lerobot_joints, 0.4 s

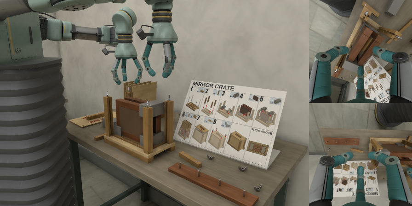R joints 101 17 -93 69 -119 115 84, 599 -95 1159, 0 0 -100, -34 94 0, 41, tips 0 -28 146, 25 14 146, -25 14 147. L joints 82 32 -74 113 -139 129 142, 451 124 1096, 0 0 -100, -32 95 0, 66, tips 0 41 146, 35 -20 147, -36 -20 147. Torso joints 486. Base. Camera 603 -848 1261, -4 96 -26, 100 4 -1
{"right_j1.pos": 100.7, "right_j2.pos": 16.7, "right_j3.pos": -92.8, "right_j4.pos": 68.5, "right_j5.pos": -118.8, "right_j6.pos": 114.6, "right_j7.pos": 84.0, "right_grip.pos": 29, "right_thumb_x.pos": 0.0, "right_thumb_y.pos": -28.4, "right_thumb_z.pos": 146.4, "right_index_x.pos": 24.5, "right_index_y.pos": 14.3, "right_index_z.pos": 146.4, "right_middle_x.pos": -24.5, "right_middle_y.pos": 14.2, "right_middle_z.pos": 146.9, "left_j1.pos": 82.0, "left_j2.pos": 32.5, "left_j3.pos": -74.2, "left_j4.pos": 113.2, "left_j5.pos": -138.8, "left_j6.pos": 129.4, "left_j7.pos": 141.6, "left_grip.pos": 46, "left_thumb_x.pos": 0.0, "left_thumb_y.pos": 41.2, "left_thumb_z.pos": 146.3, "left_index_x.pos": 35.1, "left_index_y.pos": -20.2, "left_index_z.pos": 146.6, "left_middle_x.pos": -35.7, "left_middle_y.pos": -20.1, "left_middle_z.pos": 146.7, "t1.pos": 485.6, "forward.pos": 0.0, "left.pos": 0.0, "turn_left.pos": 0.0}

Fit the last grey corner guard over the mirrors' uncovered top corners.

{"right_j1.pos": 100.6, "right_j2.pos": 16.4, "right_j3.pos": -93.0, "right_j4.pos": 67.6, "right_j5.pos": -118.8, "right_j6.pos": 114.5, "right_j7.pos": 83.4, "right_grip.pos": 29, "right_thumb_x.pos": 0.0, "right_thumb_y.pos": -28.5, "right_thumb_z.pos": 146.4, "right_index_x.pos": 24.6, "right_index_y.pos": 14.4, "right_index_z.pos": 146.3, "right_middle_x.pos": -24.8, "right_middle_y.pos": 14.4, "right_middle_z.pos": 147.0, "left_j1.pos": 82.0, "left_j2.pos": 32.3, "left_j3.pos": -74.3, "left_j4.pos": 112.6, "left_j5.pos": -138.8, "left_j6.pos": 129.2, "left_j7.pos": 141.2, "left_grip.pos": 46, "left_thumb_x.pos": 0.0, "left_thumb_y.pos": 41.4, "left_thumb_z.pos": 146.3, "left_index_x.pos": 34.5, "left_index_y.pos": -19.7, "left_index_z.pos": 145.8, "left_middle_x.pos": -35.5, "left_middle_y.pos": -19.9, "left_middle_z.pos": 146.8, "t1.pos": 485.6, "forward.pos": -1.1, "left.pos": 1.0, "turn_left.pos": 0.0}
